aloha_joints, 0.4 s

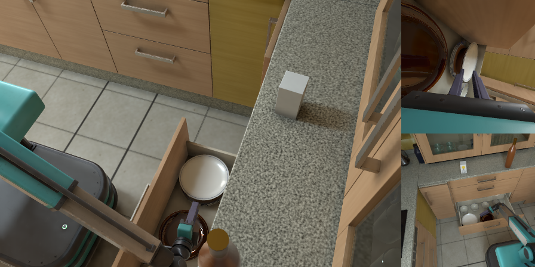R joints 5 52 296 63 -85 -40, 653 184 127, -13 90 -41, -6 40 91, 26. Torso joints 376. Camera 925 -249 1457, -24 48 -84, 93 36 -6
[0.091, 0.905, 0.296, 1.100, -1.491, -0.699, 0.20, 0.376]

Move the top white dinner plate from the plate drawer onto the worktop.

[0.068, 0.883, 0.303, 1.116, -1.464, -0.710, 0.20, 0.376]
